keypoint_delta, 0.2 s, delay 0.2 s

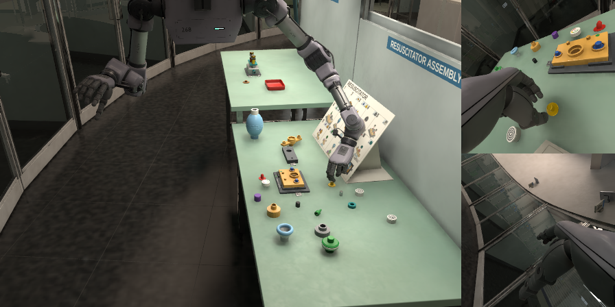R -429 444 1192, -27 65 -70, 16 -69 -70, 96, tips 15 -12 123, 26 105 124, 5 106 125, -16 106 122, -40 102 103. L 412 867 1483, -1 100 0, 67 0 75, 30, tips 15 -24 125, 22 -69 125, 5 -69 125, -11 -40 66, -27 -38 60. Base. Camera 916, -1 45 89, 100 2 0

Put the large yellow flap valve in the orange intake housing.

R500500500 L500501499505500505499501498t500500500m500500499r500500500l500500500
